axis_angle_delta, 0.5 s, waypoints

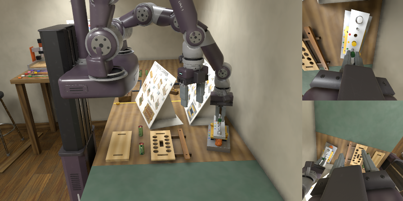R 347 -200 1160, 0 0 -100, -89 -46 0, 55. L 515 5 982, 1 -1 -100, 97 -25 1, 14. Base. Camera 210 -966 1488, -1 92 -39, 100 -1 -3

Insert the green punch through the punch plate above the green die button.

right position: 0.0 0.0 0.0; rotation: -0.92 -0.38 -0.02 0.1
left position: 0.0 0.0 -1.2; rotation: -0.35 -0.94 0.07 0.1; gripper: 0.7
base: 0.0 0.0 0.0
